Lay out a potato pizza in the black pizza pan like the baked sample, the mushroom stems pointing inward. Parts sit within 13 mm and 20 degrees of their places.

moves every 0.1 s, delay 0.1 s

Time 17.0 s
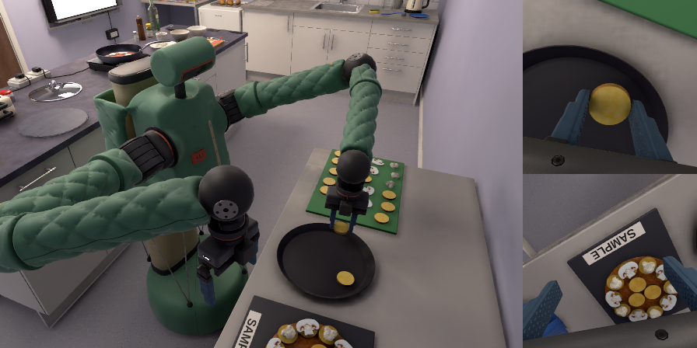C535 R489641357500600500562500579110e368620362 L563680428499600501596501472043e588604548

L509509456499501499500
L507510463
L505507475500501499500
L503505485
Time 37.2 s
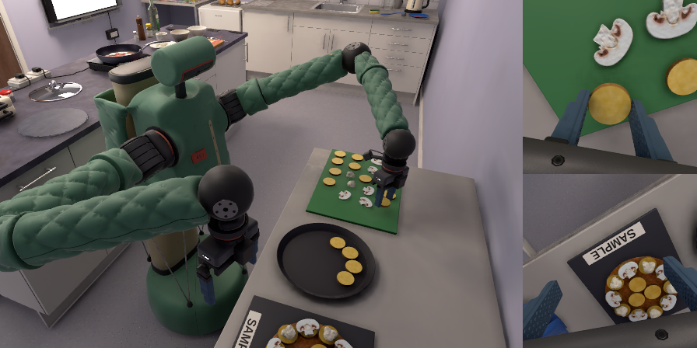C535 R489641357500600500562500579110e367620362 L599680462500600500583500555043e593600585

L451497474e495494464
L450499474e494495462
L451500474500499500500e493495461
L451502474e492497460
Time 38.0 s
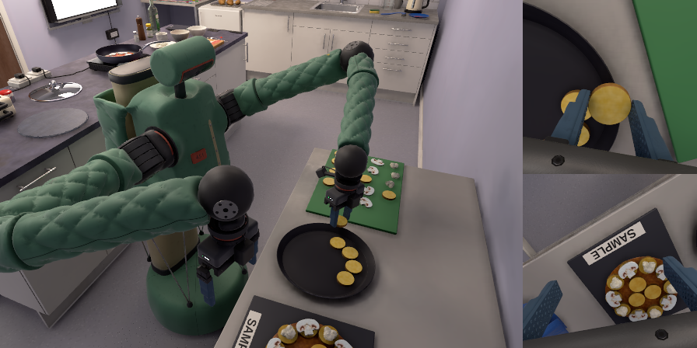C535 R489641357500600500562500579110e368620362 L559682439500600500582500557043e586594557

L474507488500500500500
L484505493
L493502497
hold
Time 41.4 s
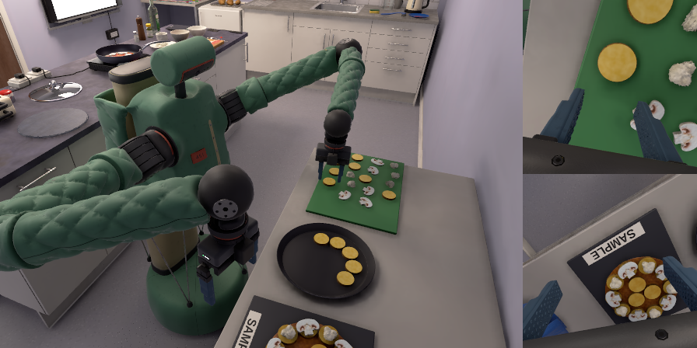C535 R489640357500600500562500579110e367620362 L565682499500600500595500468055e593608621

L504503518500513500500e500511515
L502500509
hold
hold
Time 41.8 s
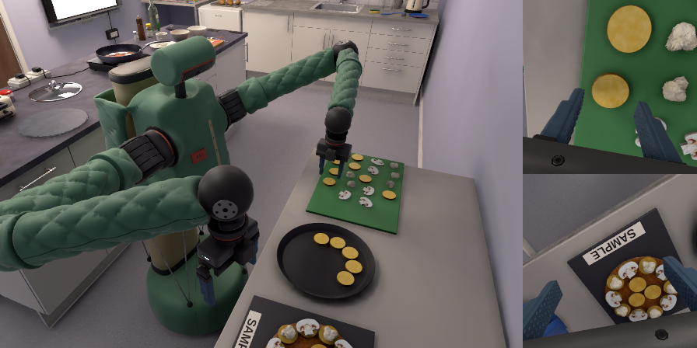C535 R489641357500600500562500579110e367620362 L566683503500600500591500458055e592610626

hold
L500508501
L500516501500501500500
L500519502
L500515502500500500500
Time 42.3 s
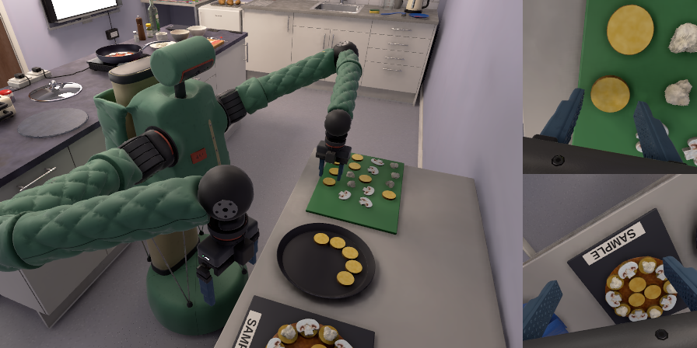C535 R489641357500600500562500579110e368620362 L567687503500600500590500457055e593613625

L499509501
L499503501
hold
L500499501500500500486
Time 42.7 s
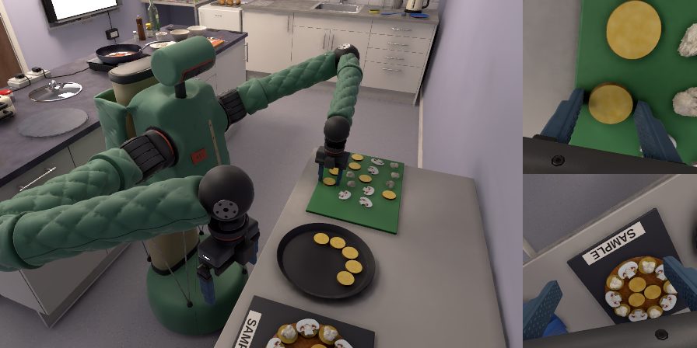C535 R489641357500600500562500579110e367620362 L566691503500600500590500457055e594614625

L500499501
hold
hold
hold
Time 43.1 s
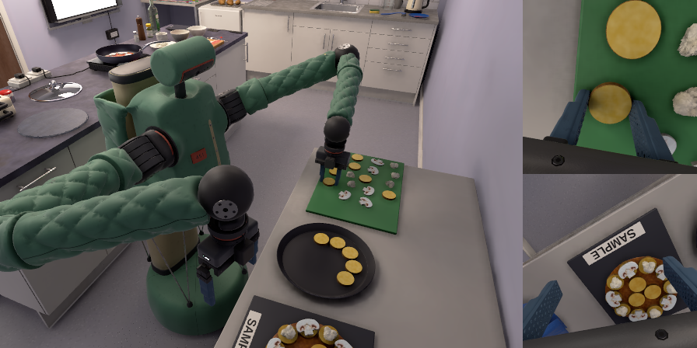C535 R489641357500600500562500579110e367620362 L567691503500600500590500457043e594614625

L500499501500500500497
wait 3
L500494502
L499487501e499494497
L497481496500502500500e499490492
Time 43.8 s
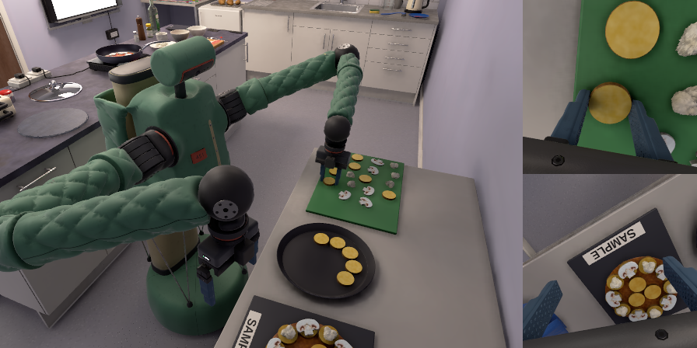C535 R489641357500600500562500579110e367620362 L567689503500600500590501457043e593613625

L494478488500505500500e500487482
L490481477500507500500
L486484466500508500500
L482490458500508500500e506489449
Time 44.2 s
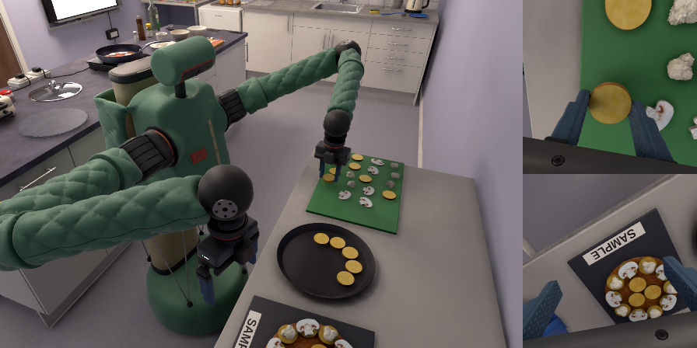C535 R489641357500600500562500579110e367620362 L563681494500600501586501449043e594607615

L479493453499508500500e504489441
L479496452499508500500e503493440
L479497451499508500500e501496438
L479499451499508500500e499498439
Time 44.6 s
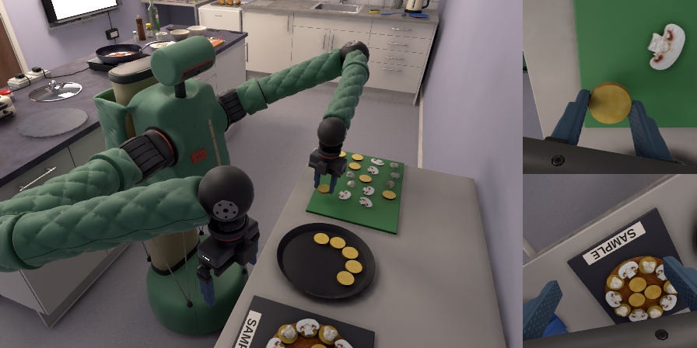C535 R489641357500600500562500579110e368620362 L555679473500600500580501440043e595603591

L479499451500508500500e497500439
L479501451500508500500e495503439
L479502450499508500500e493505440
L479504451499508500500e492507442
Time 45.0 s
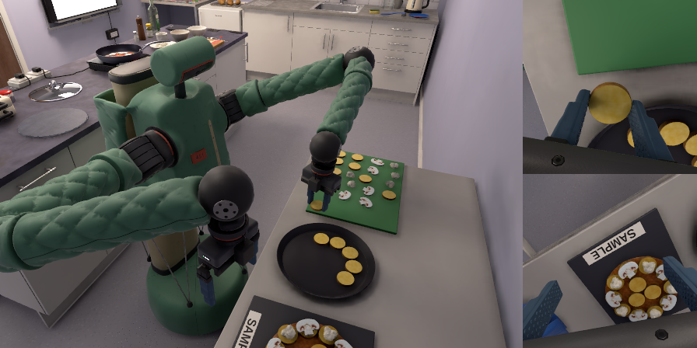C535 R489641357500600500562500579110e368620362 L546680452500600501572501431043e592602567

L480507453499508500500e491510444
L482509458499508500500e490512448
L485509465499508500500e491512457
L490507477499507500500
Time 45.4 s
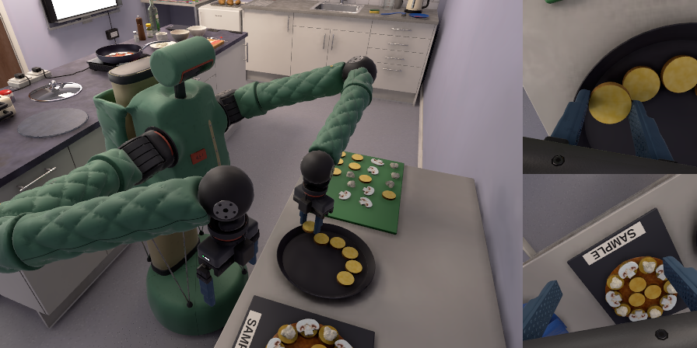C535 R489641357500600500562500579110e368620362 L539684434500600501564501423043e589605548

L493505485499506500500
hold
L499499499
hold
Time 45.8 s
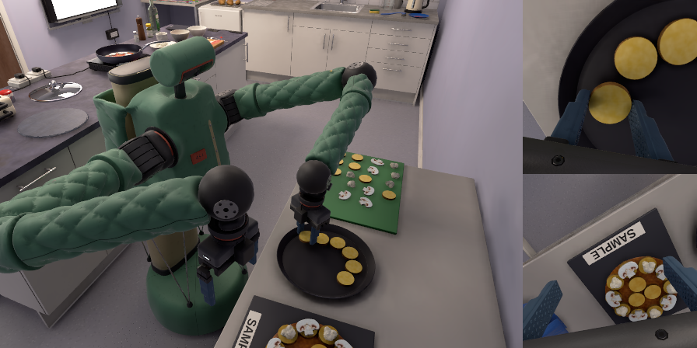C535 R489640357500600500562500579110e368620362 L537686430500600500560500420043e588606544

hold
L500507501
L500514501
L500515502
L500510502
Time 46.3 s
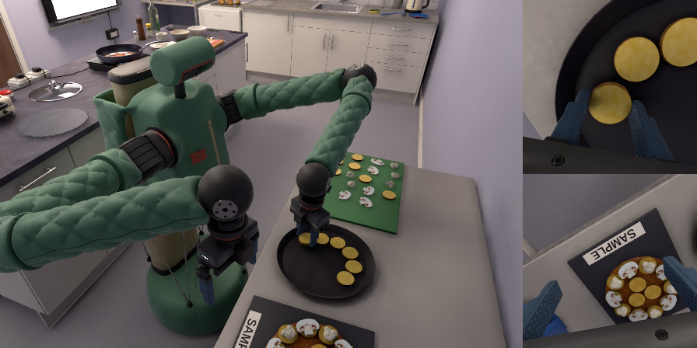C535 R489641357500600500562500579110e368620362 L537690429499600500560500420043e589609543

L500504501
L499500501500500499508
hold
hold
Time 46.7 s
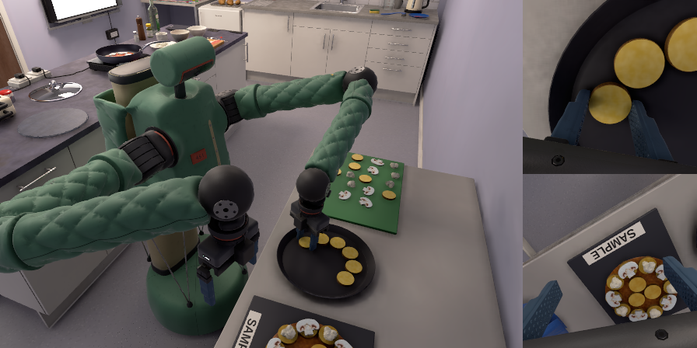C535 R489641357500600500562500579110e368620362 L537692430500600500560500420046e588610542

hold
hold
hold
L500492501
L501485502e498496498
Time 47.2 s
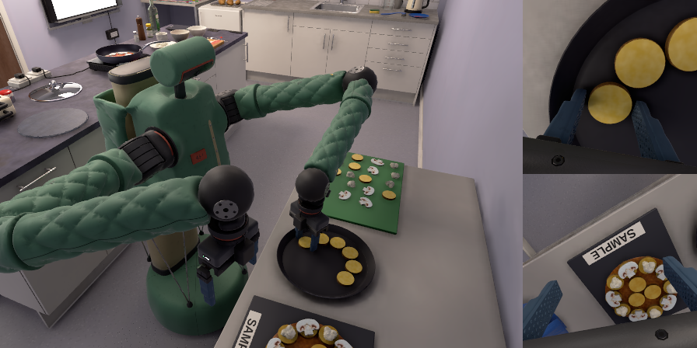C535 R489641357500600500562500579110e368620362 L537691430500600500560500420051e588609542

L505479505e499493504
L511476510500500500503e501494510
L522478517e506498520
L532482523e510501527
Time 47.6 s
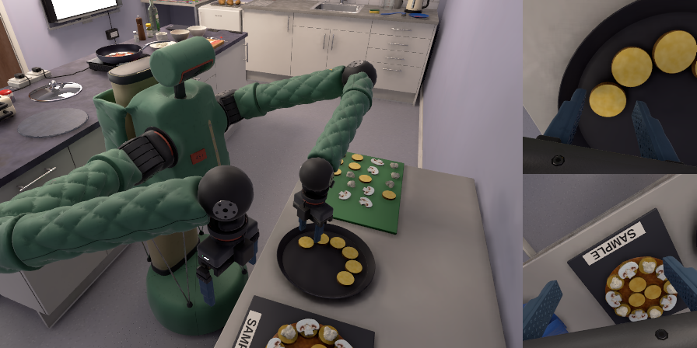C535 R489641357500600500562500579110e368620362 L542683433500600500560500420052e589605549

L540488528e512504533
L544493532e513507537
L547496534e513510539
L547497534e512512539
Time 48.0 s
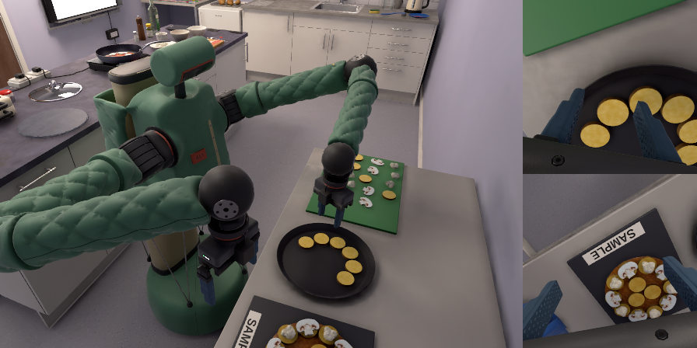C535 R489640357500600500562500579110e368620362 L560679445500600500560500420054e594606566

L548499534e510512537
L547499534e508511536
L547499533e507511535
L547499534e506512533
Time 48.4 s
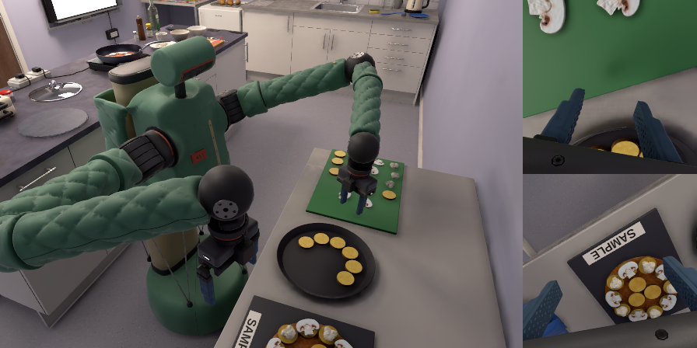C535 R489641357500600500562500579110e367620362 L577679457500600500560500420054e597609579

L547499533e505513531
L547500533e503511529
L547502533e502511528
L546503533e502512526
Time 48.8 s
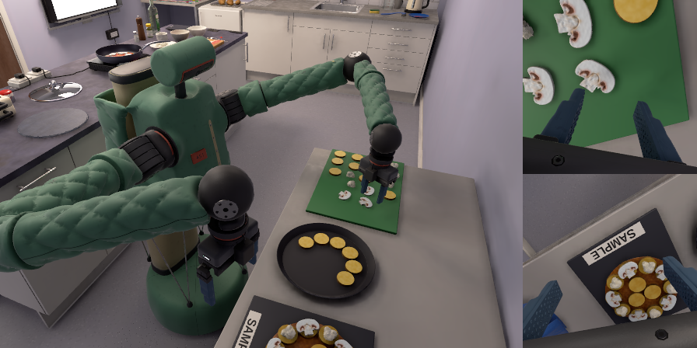C535 R489641357500600500562500579110e367620362 L599680472500600500560500420054e598614599

L540504529e502512520
L533504524e502511514
L524503518e502509507
L515502512e501505504
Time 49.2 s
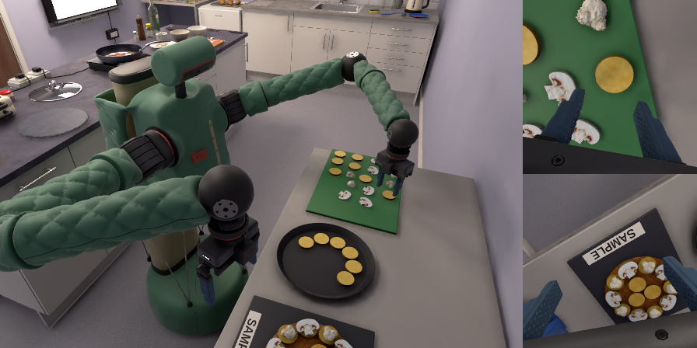C535 R489640357500600500562500579110e367620362 L614682482500600500560500420054e599617608

L506500506e501503498
hold
hold
hold
L500508502
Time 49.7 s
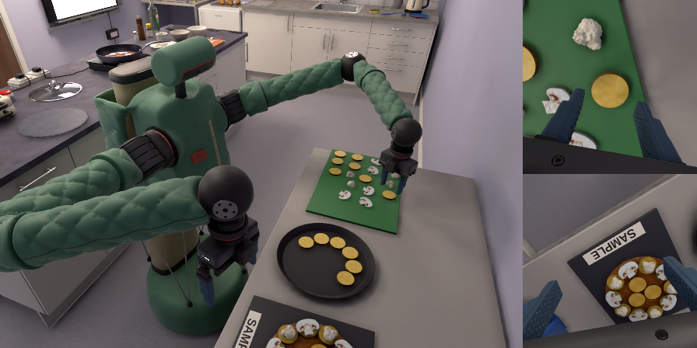C535 R489641357500600500562500579110e367620362 L615683483500600500560500420054e598618609

L500516502
L500519502
L500516501
L500509501
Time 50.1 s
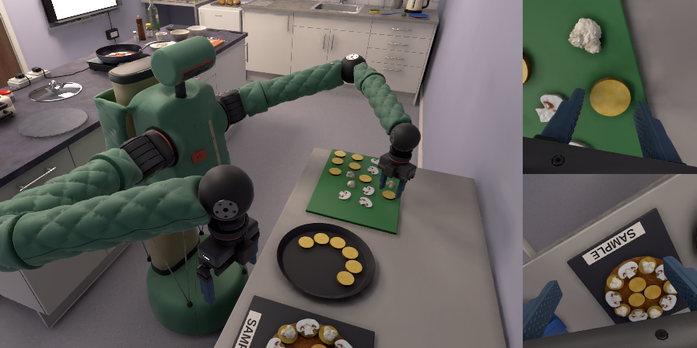C535 R489641357500600500562500579110e367620362 L615689484500600500560500420054e599621609

hold
L500499502
L500499502500500500486
hold
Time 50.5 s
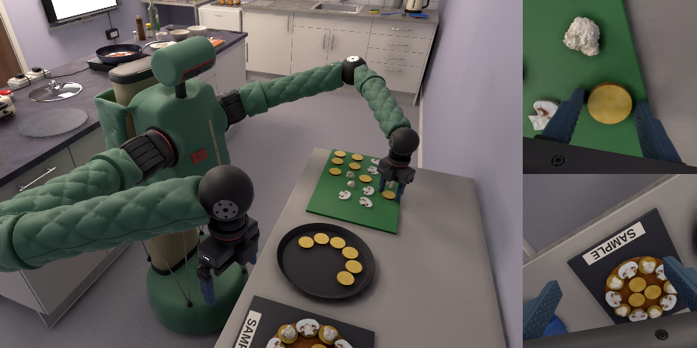C535 R489641357500600500562500579110e367620362 L615691484500600500560500420054e600622609

hold
hold
hold
hold
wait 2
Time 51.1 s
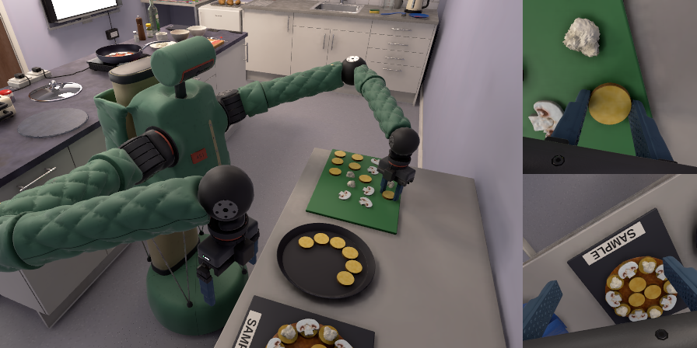C535 R489641357500600500562500579110e367620362 L615691484500600500560500420043e600622609

L499493501
L498487500e500496493
L494481497e499492491
L488478493500501500500e499491488
L478479485500502500500e500491481
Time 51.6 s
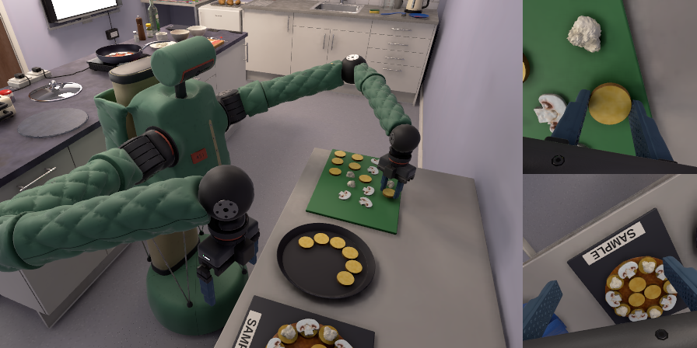C535 R489641357500600500562500579110e367620362 L614686483500600500560500420043e599618608

L469484478e501492474
L461489472500502500500e501492468
L456493469e500492463
L454496468499502500500e499493460
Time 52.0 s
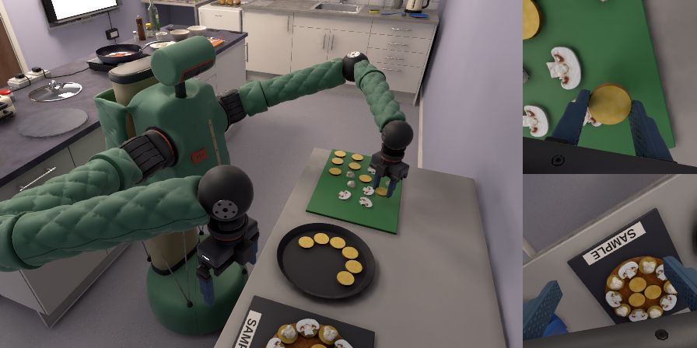C535 R489641357500600500562500579110e367620362 L601680472500600501557500418043e598613597

L453498467499502501500e499495458
L453498468500502501500e498496456
L453499467500502500500e497496454
L454499468e495497454
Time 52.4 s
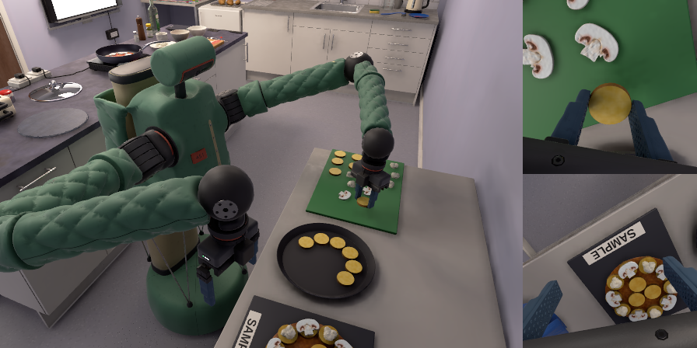C535 R489641357500600500562500579110e367620362 L581680458500600501555501417043e597610581

L454498467499502500500e493496453
L453498467e491497451
L453498467500502501500e490498451
L454500468500502501500e489500451
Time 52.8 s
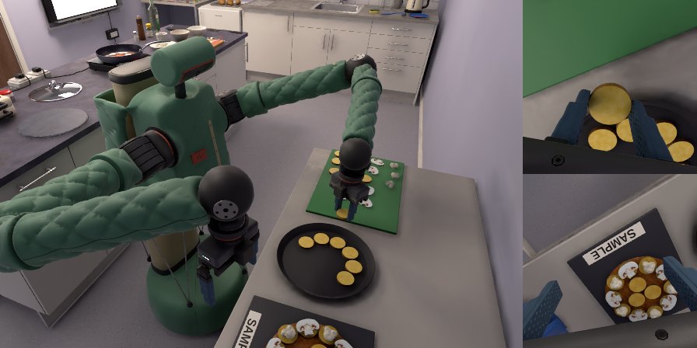C535 R489641357500600500562500579110e368620362 L562680444500600500553500415043e594607563

L453502468499502500500e487501450
L454505468499502500500e486503450
L455507469500502500500e484505450
L461508473500502500500e485507455
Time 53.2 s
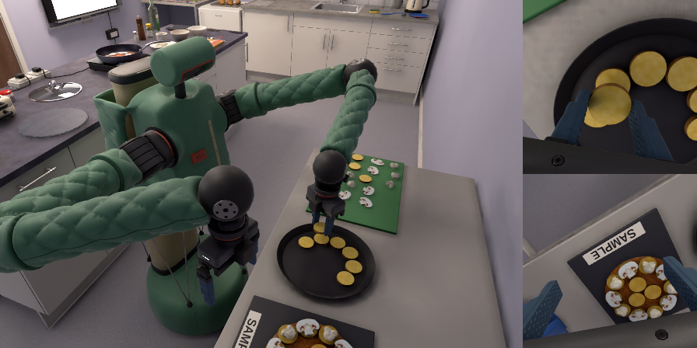C535 R489641357500600500562500579110e368620362 L543681430500600500551500414043e588606544

L466509477e486508460
L476507484499502500500e490508471
L485505491e494508481
L493502497
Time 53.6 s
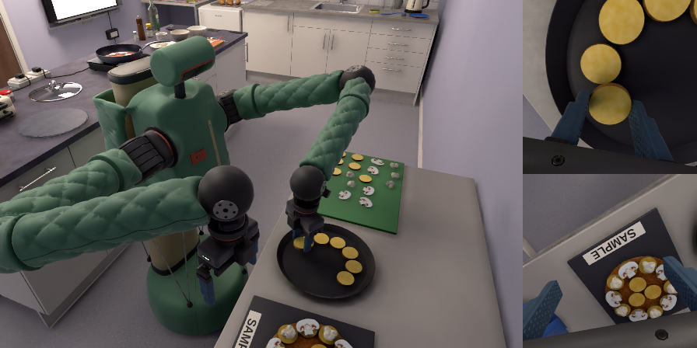C535 R489641357500600500562500579110e368620362 L531685421500600500548500412043e584607533

L498499500
hold
hold
L500506501
L500514501
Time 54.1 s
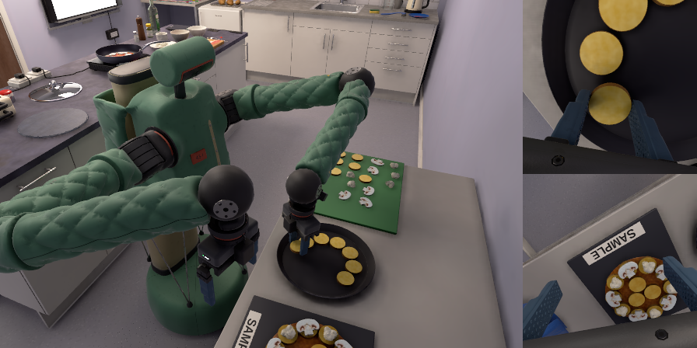C535 R489641357500600500562500579110e368620362 L530686420500600500548500412043e583608533

L500515501
L500510501
L500505502
L500501502500500500508
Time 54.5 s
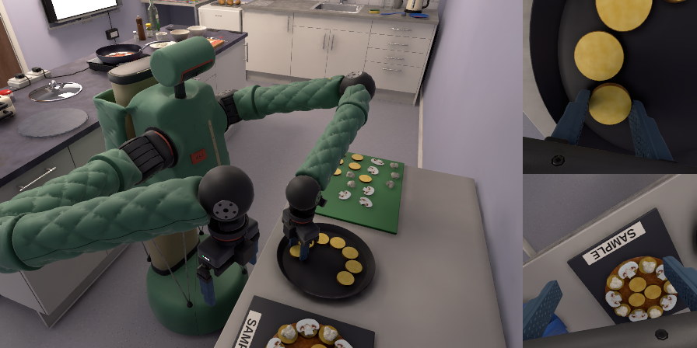C535 R489641357500600500562500579110e368620362 L530692420500600500548500412043e584611532

hold
hold
hold
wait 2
L499492501e498500496
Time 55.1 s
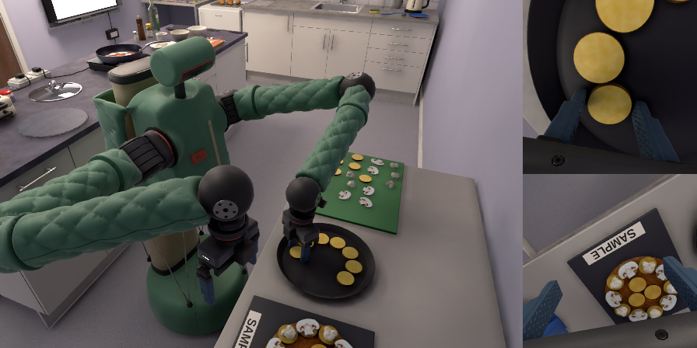C535 R489641357500600500562500579110e368620362 L530692420500600500548500412051e584611532

L500485502e497495498
L503478506500499500500
L508476512500498500503
L516478521500497500500
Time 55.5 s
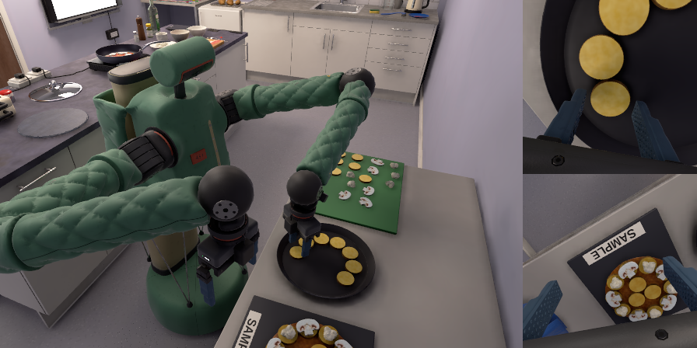C535 R489641357500600500562500579110e368620362 L532685422500600500550500413051e584607535

L523482530500497500500e512497530
L529488537500497500500e514498537
L533492541500497500500e515500542
L534496543500497500500e515504543
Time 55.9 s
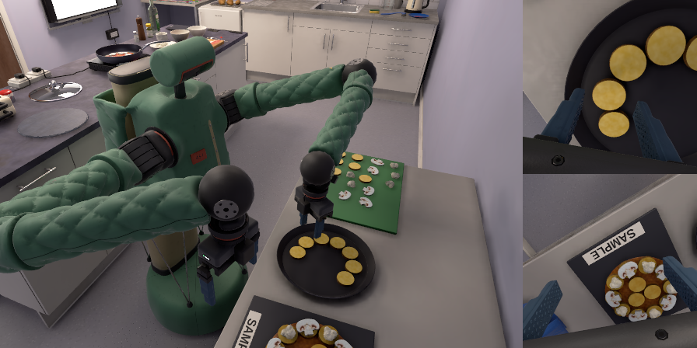C535 R489640357500600500562500579110e368620362 L541680434500600500553500415054e588605547

L535498544500497500500e514505545
L534499543500497500500e512506544
L534499543500497500500
L533498543500497500500
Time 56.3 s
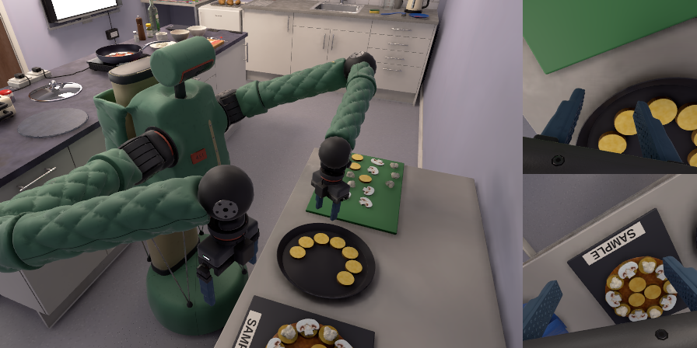C535 R489641357500600500562500579110e368620362 L557680453500600500557500418054e595606573

L534498543501496500500e507508544
L535499544501496500500e505508544
L534498542500497500500e503509543
L534499543500497500500e502511543
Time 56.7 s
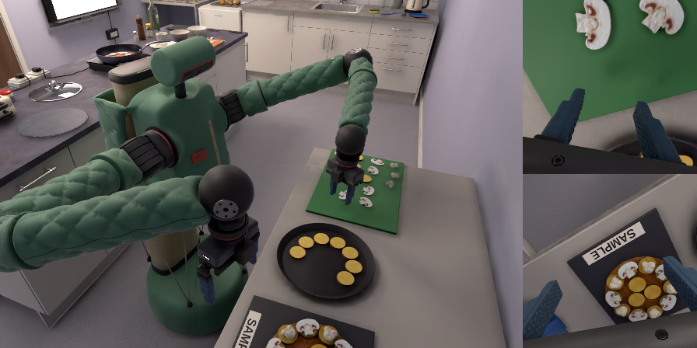C535 R489641357500600500562500579110e367620362 L572680471500600500561500421054e597609595

L534499543500497500500e501512543
L533500542500497500500e500513541
L534501543500497500500e498513540
L534502543501497499500e497514538
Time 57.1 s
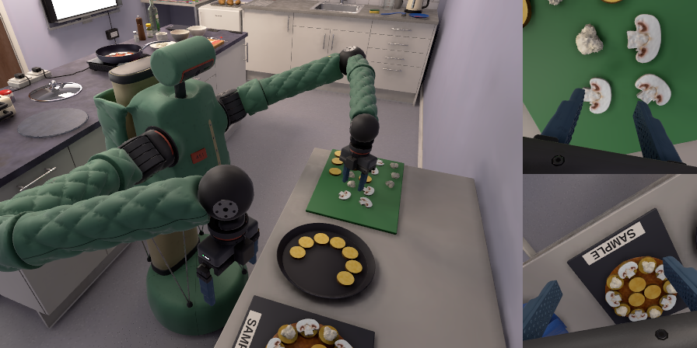C535 R489640357500600500562500579110e367620362 L586680489499600499564500423054e596613615

L533503542501497499500e496514536
L529504538500497500500e495513532
L525504531500497500500e496511524
L517503522500497500500e498509514
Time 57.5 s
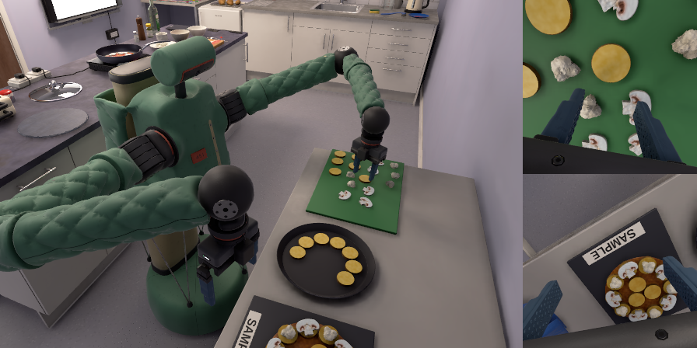C535 R489640357500600500562500579110e367620362 L598682504500600500568500426054e593618630

L510501514500498500500e499505507
L505500508
hold
hold
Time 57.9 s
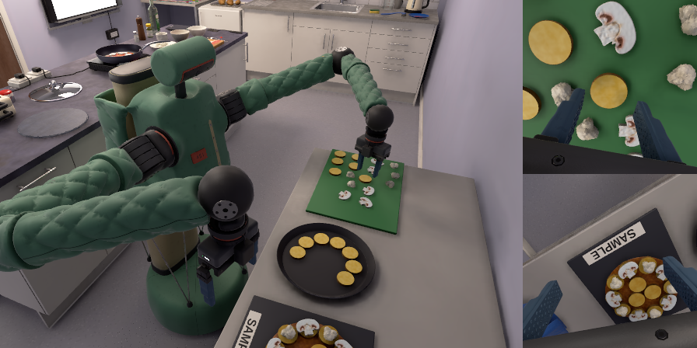C535 R489641357500600500562500579110e367620362 L601683507500600500569500428054e593619634

hold
L499508501
L499516502
L499519502
L499516502
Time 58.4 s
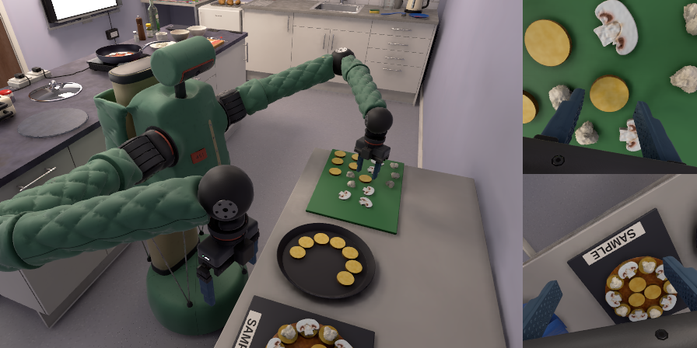C535 R489641357500600500562500579110e367620362 L601687508500600500569500428054e593622634

L499509501
hold
hold
L500499502500500500486
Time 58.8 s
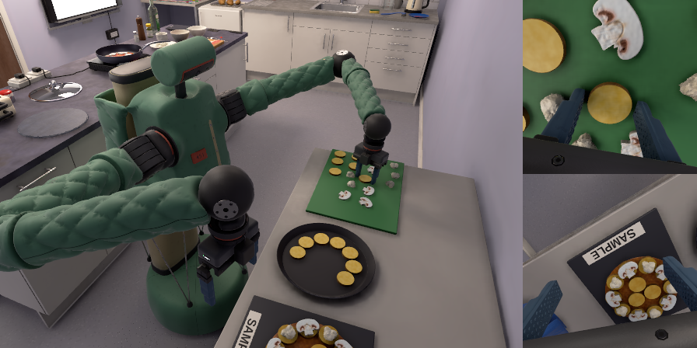C535 R489641357500600500562500579110e367620362 L601691507500600500569500428054e594623634

hold
hold
hold
hold
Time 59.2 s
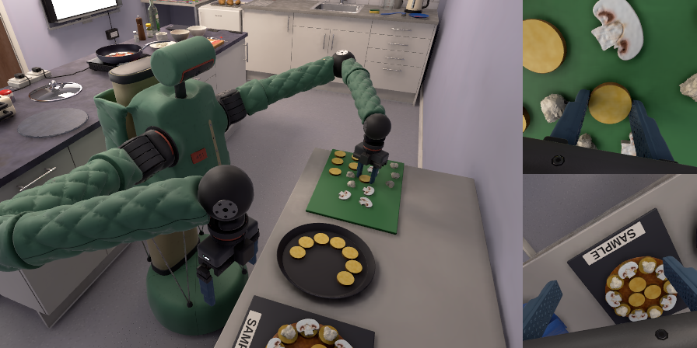C535 R489641357500600500562500579110e367620362 L601691508500600500569500428043e594623634

hold
L500494501
L499487500
L495481496500499500500e501490489
L490479489500498500500e502486484
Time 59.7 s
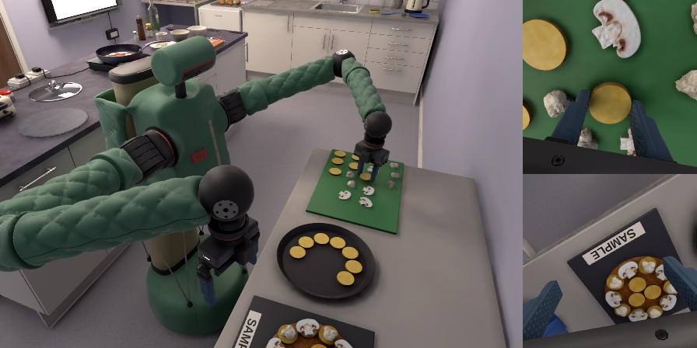C535 R489640357500600500562500579110e367620362 L600687507499600500569501428043e593621633

L483480478500497499500e504484473
L477484468500497500500e507487463
L470488459500497500500e508486453
L467493456e508488449
